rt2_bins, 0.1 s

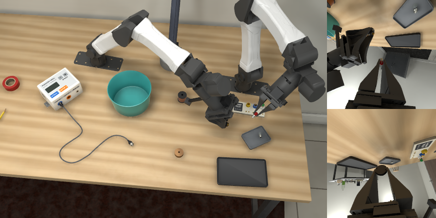R 285 244 75, 17 68 -71, -98 21 -4, 29. L 281 342 174, 54 -52 -66, 53 82 -21, 9. Camera 926 191 1188, -50 -13 -86, -22 98 -1

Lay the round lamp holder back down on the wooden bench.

0 127 130 119 124 131 128 175 128 134 125 134 123 123 234
